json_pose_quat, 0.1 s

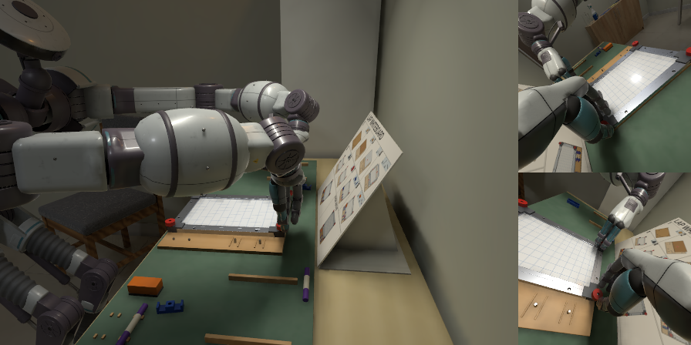R 865 -122 844, 0 1 -100, 22 98 1, 21, tips 20 37 153, 33 77 155, 9 78 155. L 841 76 844, -1 -2 -100, 20 98 -2, 22, tips 23 -36 154, 34 -78 155, 9 -78 155. Base. Camera 932 -871 1242, -16 93 -34, 99 16 -4
{"right": {"position": [0.865, -0.122, 0.844], "rotation": [0.001, 0.111, 0.994, 0.007], "gripper": 0.021, "thumb": [0.020, 0.037, 0.153], "index": [0.033, 0.077, 0.155], "middle": [0.009, 0.078, 0.155]}, "left": {"position": [0.841, 0.076, 0.844], "rotation": [0.003, -0.102, -0.995, 0.008], "gripper": 0.022, "thumb": [0.023, -0.036, 0.154], "index": [0.034, -0.078, 0.155], "middle": [0.009, -0.078, 0.155]}, "base": [0.000, 0.000, 0.000]}

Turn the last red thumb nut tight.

{"right": {"position": [0.853, -0.126, 0.845], "rotation": [0.003, 0.112, 0.994, 0.007], "thumb": [0.021, 0.037, 0.153], "index": [0.033, 0.078, 0.155], "middle": [0.009, 0.078, 0.154]}, "left": {"position": [0.852, 0.078, 0.845], "rotation": [0.002, -0.101, -0.995, 0.008], "thumb": [0.021, -0.037, 0.153], "middle": [0.009, -0.079, 0.155]}}
